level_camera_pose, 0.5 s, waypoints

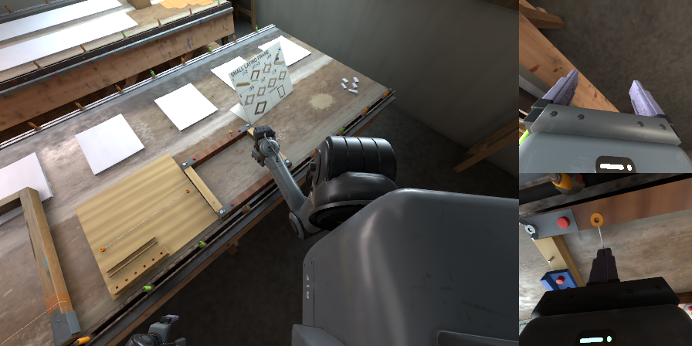R 15 799 512, 0 100 1, -76 0 -65, 1. L -316 870 -158, 0 100 0, -12 0 -99, 94. Base. Head -83 60. Camera 1653, 0 87 50, 100 0 0
R504700378500600501424500435001 L421717211500600500488500401094 B500500500 E500500

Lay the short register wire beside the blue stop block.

R504702378499600501424500435000
